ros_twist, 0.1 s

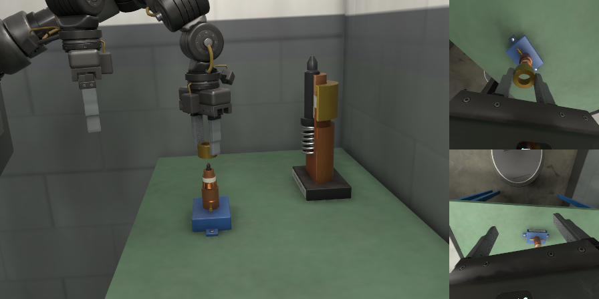R 297 0 1101, 0 0 -100, 0 100 0, 110. L 513 25 1013, 0 0 -100, 39 -92 -1, 39. Base. Camera 293 -768 1246, 30 91 -28, 95 -32 -5

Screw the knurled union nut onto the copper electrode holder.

right_twist: {linear: {x: 0.000, y: 0.000, z: 0.000}, angular: {x: 0.00, y: 0.00, z: 0.00}}
right_gripper: {position: 0.110}
left_twist: {linear: {x: -0.003, y: -0.008, z: -0.004}, angular: {x: 0.00, y: 0.00, z: 0.00}}
left_gripper: {position: 0.030}
cmd_vel: {linear: {x: 0.000, y: 0.000}, angular: {z: 0.00}}
